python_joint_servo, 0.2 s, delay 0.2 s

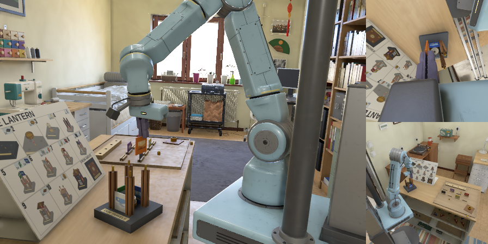R joints 0 17 46 122 -43 66 128, 365 199 215, 2 -19 -98, -100 -8 -1, 2. Torso joints 564. Base. Camera -179 821 413, 54 -82 -19, -83 -56 4
arm.servo_j([0.003, 0.291, 0.794, 2.133, -0.749, 1.143, 2.238])
arm.gripper.move(0.002)
torso.move(0.564)
base.move(0.000, 0.000, 0.000)

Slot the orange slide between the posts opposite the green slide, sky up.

arm.servo_j([-0.150, 0.340, 0.843, 2.105, -0.755, 1.189, 2.465])
arm.gripper.move(0.000)
